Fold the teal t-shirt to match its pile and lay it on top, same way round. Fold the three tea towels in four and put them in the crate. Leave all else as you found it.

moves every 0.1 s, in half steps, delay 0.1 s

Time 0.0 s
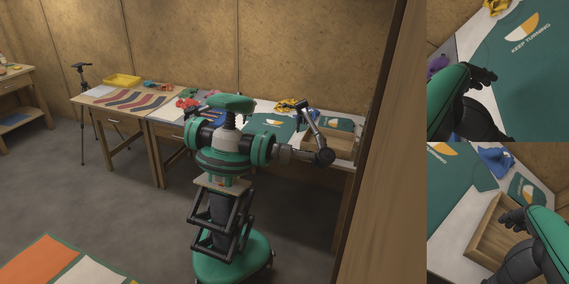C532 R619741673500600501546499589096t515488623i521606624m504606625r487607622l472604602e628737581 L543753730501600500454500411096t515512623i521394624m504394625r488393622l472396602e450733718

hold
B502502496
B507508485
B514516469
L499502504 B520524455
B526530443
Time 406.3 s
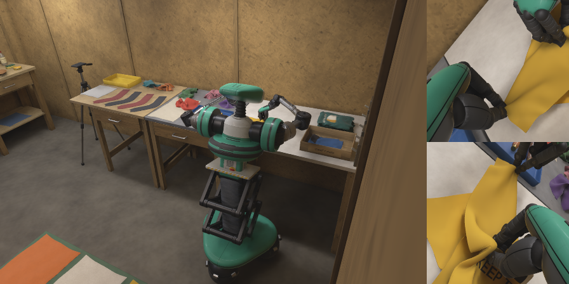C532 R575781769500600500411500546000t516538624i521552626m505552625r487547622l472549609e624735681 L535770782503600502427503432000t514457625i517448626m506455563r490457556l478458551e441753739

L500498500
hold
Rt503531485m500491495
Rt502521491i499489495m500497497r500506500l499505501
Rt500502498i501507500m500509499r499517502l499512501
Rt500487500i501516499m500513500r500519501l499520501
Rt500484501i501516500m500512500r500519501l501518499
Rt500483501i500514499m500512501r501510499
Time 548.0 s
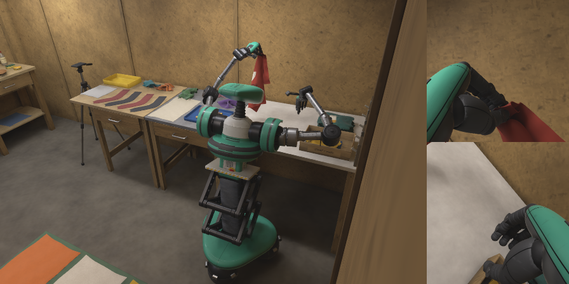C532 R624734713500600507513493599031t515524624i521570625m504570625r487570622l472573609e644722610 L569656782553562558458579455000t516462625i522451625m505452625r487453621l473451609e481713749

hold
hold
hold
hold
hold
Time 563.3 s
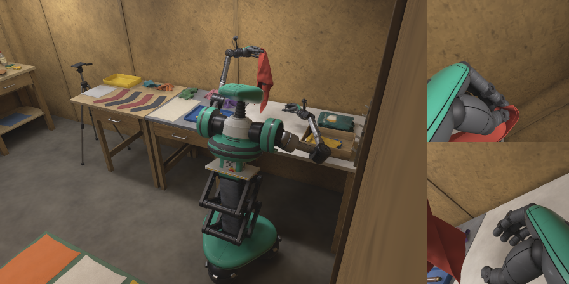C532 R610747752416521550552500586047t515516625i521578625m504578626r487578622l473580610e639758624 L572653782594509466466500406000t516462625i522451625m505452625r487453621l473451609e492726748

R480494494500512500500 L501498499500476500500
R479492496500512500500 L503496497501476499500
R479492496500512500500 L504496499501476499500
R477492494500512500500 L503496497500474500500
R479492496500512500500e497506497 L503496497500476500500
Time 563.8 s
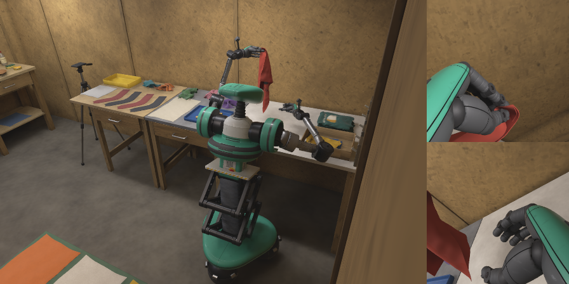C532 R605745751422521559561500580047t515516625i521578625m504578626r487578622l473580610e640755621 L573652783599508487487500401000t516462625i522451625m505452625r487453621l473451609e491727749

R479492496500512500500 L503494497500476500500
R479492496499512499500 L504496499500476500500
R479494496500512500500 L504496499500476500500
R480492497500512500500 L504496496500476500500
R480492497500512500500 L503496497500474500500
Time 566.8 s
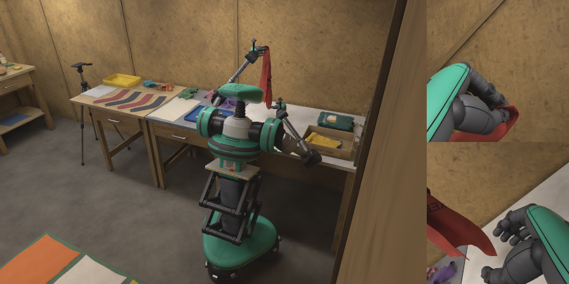C532 R590739749448521582584500554047t515516625i521578625m504577626r487578622l473580610e629774632 L576650784584509553553500416000t516462625i522450625m505452625r487453621l473451609e498714745

hold
hold
hold
hold
hold
hold
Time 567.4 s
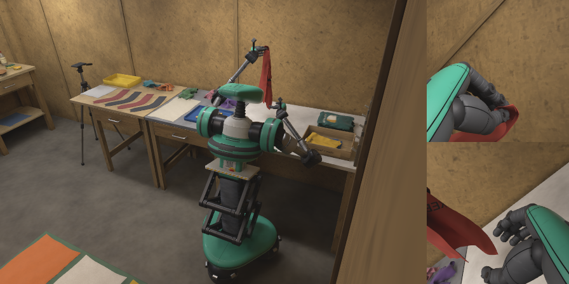C532 R590739749448521582584500554047t515516625i521578625m504577626r487578622l473580610e629774632 L576650784584509553553500416000t516462625i522450625m505452625r487453621l473451609e498714745

hold
hold
hold
hold
hold
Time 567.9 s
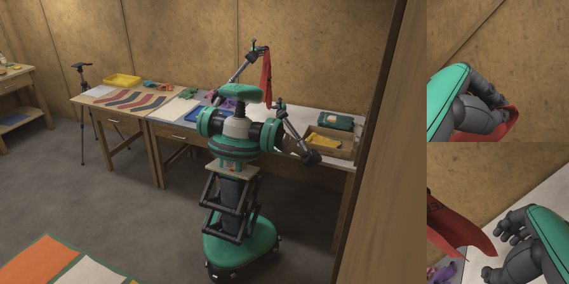C532 R590739749448521582584500554047t515516625i521578625m504577626r487578622l473580610e629774632 L576650784584509553553500416000t516462625i522450625m505452625r487453621l473451609e498714745

hold
hold
hold
hold
hold
R499500499e518478496
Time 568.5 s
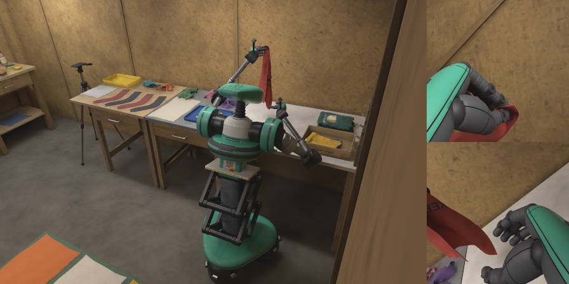C532 R590739749448521582584500554047t515516625i521578625m504577626r487578622l473580610e629774632 L576650784584509553553500416000t516462625i522450625m505452625r487453621l473451609e498714745

Re537452491
R500498500e545434489
Re542432491
Re535434493
Re531438494
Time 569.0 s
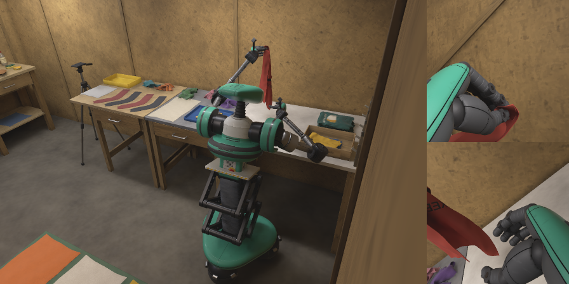C532 R590740749448521583584500554047t515516625i521578625m504577626r487578622l473580610e638760631 L576650784584509553554500416000t516462625i522450625m505452625r487453621l473451609e498714745

Re523446494
hold
R500498497
R500500497500500500500
hold
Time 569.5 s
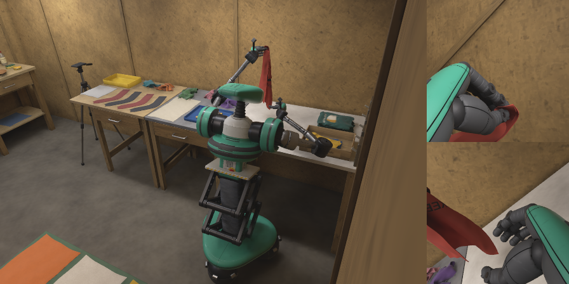C532 R590739749448521583584500554047t515516625i521578625m504577626r487578622l473580610e641753630 L576650784584509553553500416000t516462625i522450625m505452625r487453621l473451609e498714745

hold
R493496507499502499500t500503499m500499499r500499500l500499500
R487494516499504499500t501507499i500497500m500497499
R479490527499506499500t500502500i500499500m500499500
R473490533499506499500t500499500i500499500e487512564 L500500500
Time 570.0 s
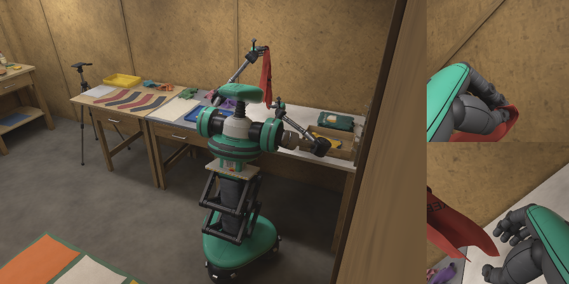C532 R588738752450522584586500552040t515520624i521576625m504576625r487577622l473579610e640755635 L576650784584509553554500416000t516462625i522450625m505452625r487453621l473451609e498714745

R470490535497506497500e485510567 Le496496501
R472494537496506499500e482510564
R472494537e476510558
R473498535e478508551
R477500537500502500500e477506545
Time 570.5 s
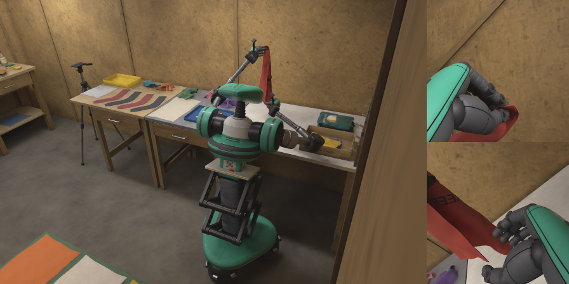C532 R581737761453524585587500549044t515518624i521576625m504576626r487577622l473579610e635758651 L576650784584508553554500416000t516462625i522450625m505452625r487453621l473451609e498714745

R479504538e477506542
R479506538
R477512537
R483512531
R489508523
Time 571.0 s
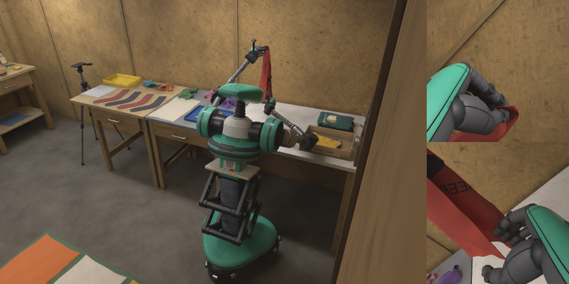C532 R575739771454524585588500548044t515517624i521576625m504576626r487577622l473579610e629760660 L576650784584509553554500416000t516462625i522450625m505452625r487453621l473451609e498714745

R494504511
hold
hold
hold
hold
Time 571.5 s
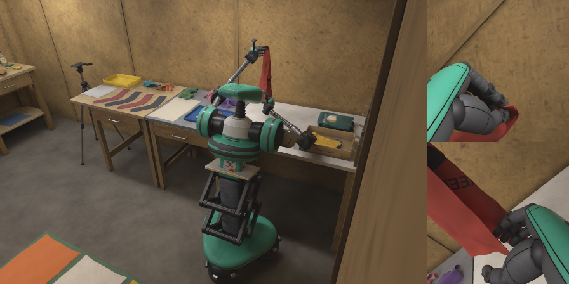C532 R575740772454524585588500548044t515517624i521576625m504576626r487577622l473579610e628760661 L576650784584509553553500416000t516462625i522450625m505452625r487453621l473451609e498714745

hold
hold
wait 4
Rm500499499r500499500l500502500
Rt500505500i500495500m500494499r500494500l500497500
Rm500495500
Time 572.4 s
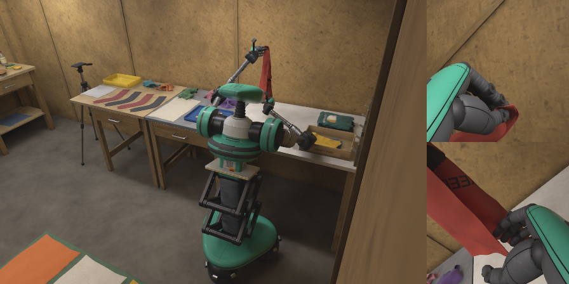C532 R575740772454524585588500548043t515518624i521576625m504576625r487577622l473580610e628760661 L576650784584509553553500416000t516462625i522450625m505452625r487453621l473451609e498714745

R499500501m500496500r500494500l500497500
Rt500503500i500496500m500496500r500494500l500497500
Rt500503500i500496500m500495500r500494500l500497500
Rt500503500i500496500r500494500
Rt500503500i500496500m500496500r500494500l500497500
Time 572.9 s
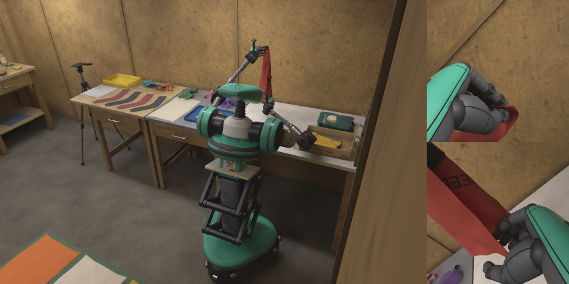C532 R575740772454524585588500548029t515524624i521569625m504568625r487567622l473574610e628760662 L576650784584509553553500416000t516462625i522450625m505452625r487453621l473451609e498714745

Rt500504500i500496500m500495500r500494500l500497500
Ri500496500r500494500l500496500
Rt500504500i500496500m500495500r500494500l500496500
Rt500504500i500496500m500495500r500494500l500495500
Rt500504500i500496500m500495500r500494499l500495500
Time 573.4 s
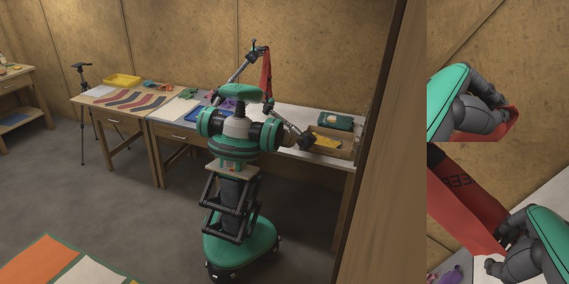C532 R575740772454524585588500548018t515528624i521563625m504561625r487558622l473569610e628760662 L576650784584509553553500416000t516462625i522450625m505452625r487453621l473451609e498714745

Rt500504500i500495500m500495500r500494499l500494500
Rt500504500i500495500m500495500l500494500
Rt500504500i500495500m500495500l500494500
Rt500504500i500495500m500495500l500494500
Rt500504500i500495500m500496500l500494499
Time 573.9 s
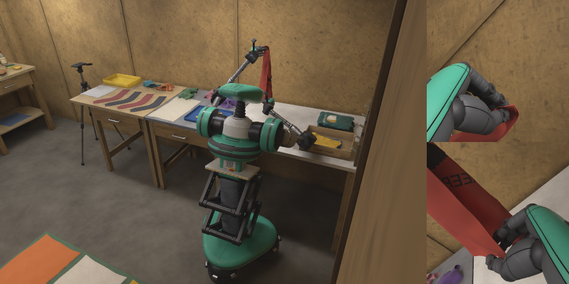C532 R575740772454524585588500548005t515534624i521556625m504553625r487551621l472560610e628760662 L576650784584509553553500416000t516462625i522450625m505452625r487453621l473451609e498714745

Rt500504500i500495500l500494499
Rt500505500i500495499m500495500r500496500l500494500
Rt500505500i500494499
Rt500506500l501495500
Rt500507500
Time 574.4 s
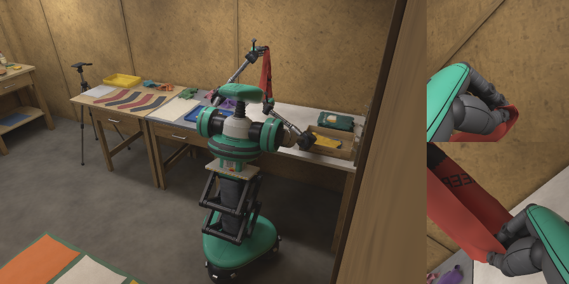C532 R575740772454524585588500548000t515538625i521552626m504548626r487548621l472552610e628760662 L576650784584509553553500416000t516462625i522450625m505452625r487453621l473451609e498714745

Rt500511497i499494498m500496498
Rt502522491i498487495m501493496
Rt503533483i498480491m501490494
Rt504534483i498480491
hold
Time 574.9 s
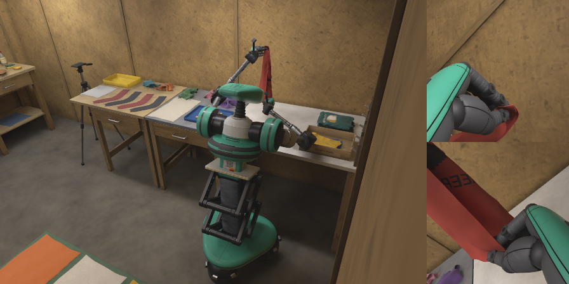C532 R575740772454524585588500548000t515540625i520550626m504547626r487547621l473549609e628760662 L576650784584509553553500416000t516462625i522450625m505452625r487453621l473451609e498714745

R500498500
R499498501
hold
R499500501
hold
hold
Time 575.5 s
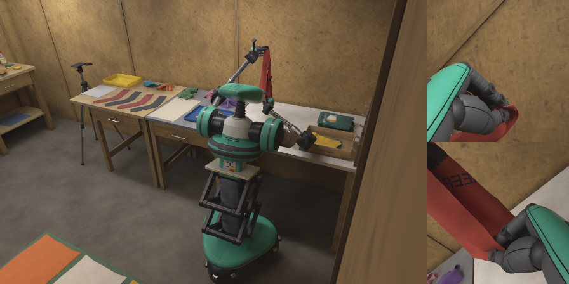C532 R574740773454524585588500548000t515541625i522550626m504547625r487547621l473549609e628760662 L576650784584509553553500416000t516462625i522450625m505452625r487453621l473451609e498714745

hold
hold
hold
hold
hold
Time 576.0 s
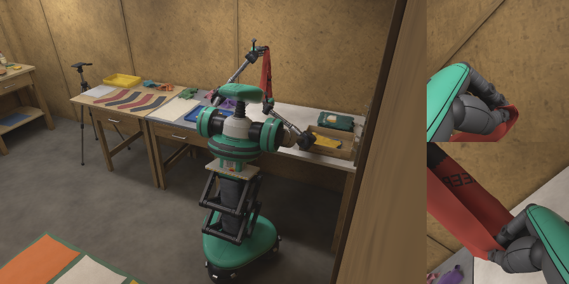C532 R574740773454524585588500548000t515541625i522550626m504547625r487547621l473549609e628760662 L576650784584509553553500416000t516462625i522450625m505452625r487453621l473451609e498714745

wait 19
R507486496496498496500 L493500501500504500500
R517472491491494492500 L486500506499508501500
R528456486486492489500e531448491 L477502511497512503500
R535448482482490484500 L473506516499516504500
R538442479482488482500 L469510517499520504500
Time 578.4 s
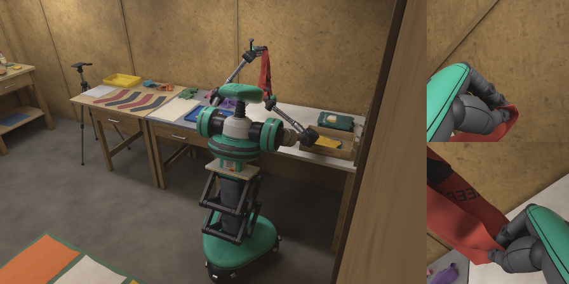C532 R580733770452535580585498552000t515541625i522550626m504547625r487547621l473549609e633752660 L572651786588511546547500412000t516462625i522450625m505452625r487453621l473451609e494716747

R538446479482486482500 L469512517499520504500
R542452480483486480500 L470514518499518504500
R544456481486486477500 L473516518499518507500
R545458483489486477500 L473520521499518507500
R548460486489486477500 L473522521501518507500
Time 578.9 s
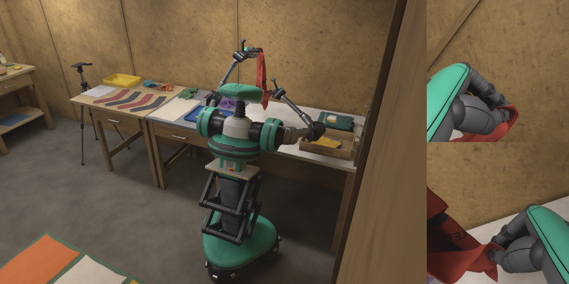C532 R590722765452554569578490562000t515542624i522551626m504547625r487547621l473549609e639740656 L565655790594516531531501405000t516462625i522450625m505452625r487453621l473451609e485722749

R554464491489484477500e514460480 L475530526503516508500
R555466496490484476500 L476532527503516508500
R557468500490484476500 L480538528503516511500
R557468503490486476500 L482542530503518511500e465524502
R555472504491486475500 L483544531506516511500
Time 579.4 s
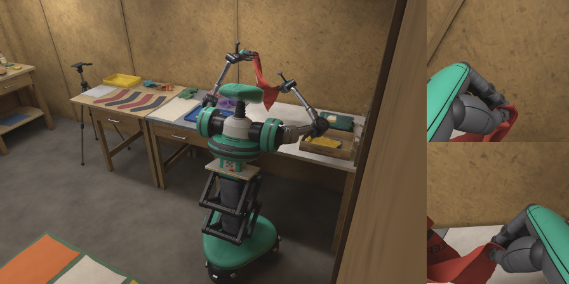C532 R605714764456570556566482573000t515543624i522551626m504547625r487547621l473549609e641731653 L560664797596523518517505402000t516462625i522450625m505452625r487453621l473451609e477729750

R554476506494488475500 L485544530506516511500
R551482506494492475500 L489548528506516511500
R550484507494494475500 L490548527507516513500
R545486508494496472500 L493550527507516513500
R544490510497496472500 L493550527510516513500
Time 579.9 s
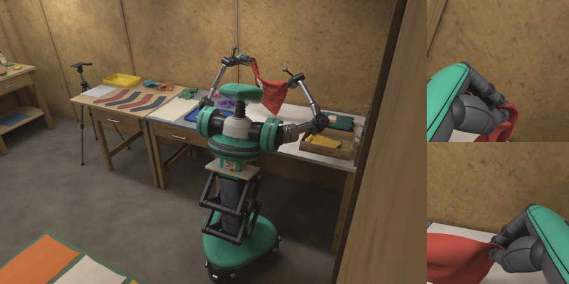C532 R618710766470582549554473579000t514543624i522551626m503547625r487547621l473549609e640726654 L557677804594533506502512401000t516462625i522450625m505452625r487453621l473451609e471736750

R544490513497498472500 L496554527510516513500
R545492514497498472500 L497556525511516514500
R542492514500496472500 L500562528513516516500
R542494517501496470500 L500564528514514517500
R540494520501496470500 L503568528513514518500
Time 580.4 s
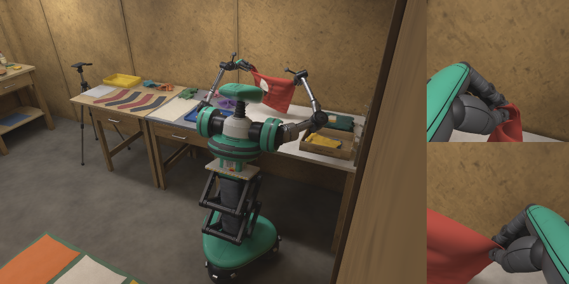C532 R630708770490587547543461581000t514544624i522551626m503547625r487547621l473549609e639723657 L556692811589545497486522403000t516462625i522450626m505452625r487453621l473451609e469741749

R538496521501498470500 L504566527514514517500
R531498517501498476500 L504556521511512514500
R524498513501498482500 L504540516509510511500
R514498506501500490500 L500520508
L497506503503502503500
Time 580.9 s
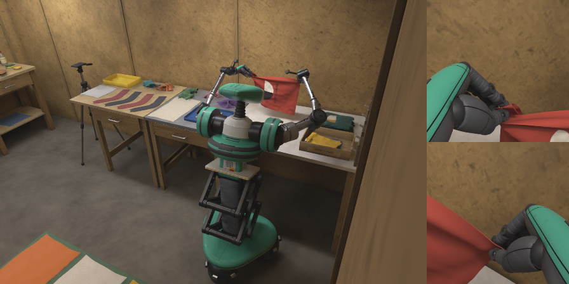C532 R637708774505588548533453582000t514544624i522551626m503547625r487547621l473549609e638722659 L558705815583555493474527407000t516462625i522450626m505452625r487453621l473451609e469744749

hold
hold
hold
hold
hold
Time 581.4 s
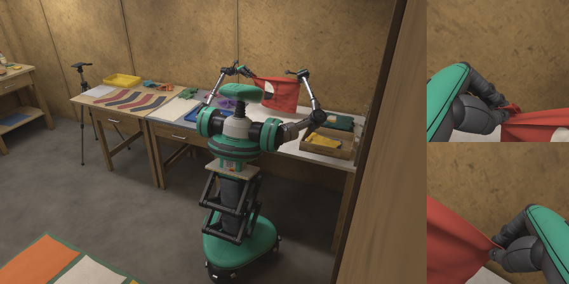C532 R637708774505588548533453582000t514544624i522551626m503547625r487547621l473549609e638722659 L558706815583555493474528408000t516462625i522450626m505452625r487453621l473451609e469744748

hold
hold
hold
hold
hold
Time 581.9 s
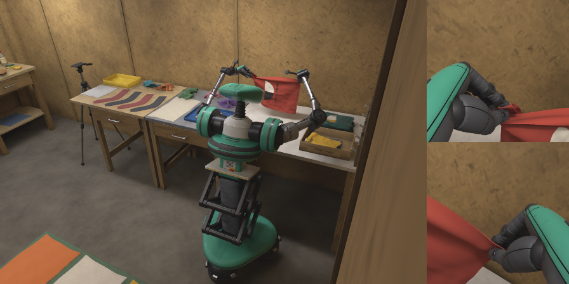C532 R637708774505588548533453582000t514544624i522551626m503547625r487547621l473549609e638722659 L558706815583555493474528408000t516462625i522450626m505452625r487453621l473451609e469744748

hold
hold
hold
hold
hold
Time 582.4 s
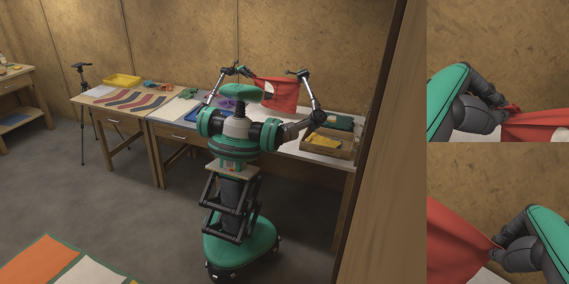C532 R637708774505588548533453582000t514544624i522551626m503547625r487547621l473549609e638722659 L558706815583555493474528408000t516462625i522450626m505452625r487453621l473451609e469744748

hold
L496496501500498500500
L496498499497492497500
L497498497497484494500
L499498496494476492500e482514496
